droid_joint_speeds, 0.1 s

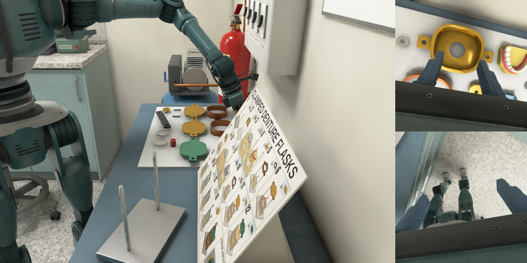R joints 119 47 -94 114 -65 97 -112, 378 -176 1225, 0 0 -100, 0 -100 0, 110. L joints 75 89 -109 88 -116 41 67, 381 627 907, 29 31 -91, 76 -65 2, 55. Torso joints 502. Base. Camera 1038 -150 1347, -69 58 -43, 65 76 0

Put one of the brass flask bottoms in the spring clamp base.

[0.00, -0.01, 0.00, -0.01, 0.00, 0.00, 0.00, 0.00, -0.11, -0.13, -0.06, -0.32, 0.17, -0.23, -0.16, 0.50, 0.000, 0.000, 0.000, 0.00]
